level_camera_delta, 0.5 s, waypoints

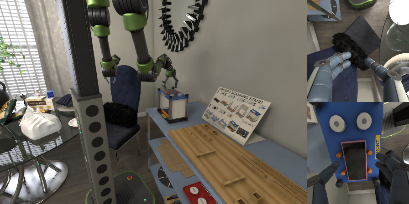R 138 316 1236, -1 100 0, -94 -1 -33, 85, tips 0 -52 145, 12 50 147, -12 50 147. L -444 329 1525, 0 100 0, -97 0 -23, 32, tips 0 25 145, 12 -25 146, -12 -25 147. Base. Camera 582, -1 34 94, 100 2 0

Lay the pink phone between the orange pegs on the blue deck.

R504453408499501501501t500500500i500500500m500501500 L500499499500500500501t500500500i500500500m500499500 B501500500
